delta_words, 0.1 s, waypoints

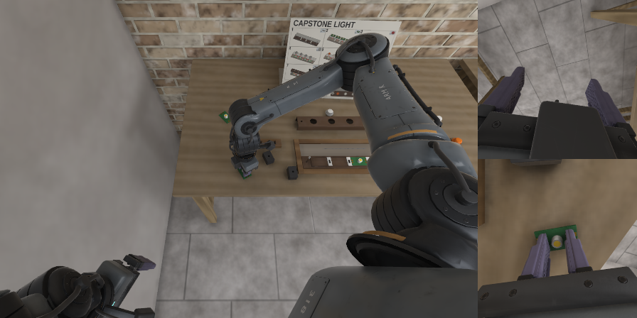R 21 708 316, 0 100 0, 49 0 -87, 26. L -216 489 -47, 0 100 0, 45 0 89, 94. Base. Head -52 63. Camera 1566, 0 89 45, 100 0 0

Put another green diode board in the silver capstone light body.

R right 0 ccw 1 close 26 L right 0 B500500500 E505499
